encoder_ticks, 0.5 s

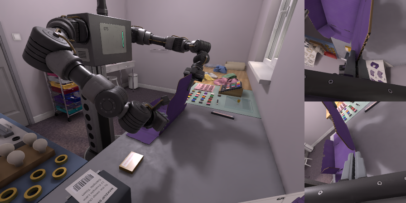R joints 79 43 -116 66 -3 58 -97, 610 -243 905, 2 92 -40, 92 -18 -35, 3. L joints 78 22 -79 65 -65 25 48, 611 58 948, -11 -70 -70, 99 -1 -14, 2. Torso joints 748. Base. Camera 834 -732 1197, -46 80 -39, 86 51 2
2946,2542,724,2796,2018,2709,943,3,2939,2295,1147,2788,1304,2334,2594,2,748,0,0,2048

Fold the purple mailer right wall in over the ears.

2893,2474,784,2699,1789,2635,1339,0,2938,2296,1148,2789,1305,2334,2593,0,748,0,0,2048
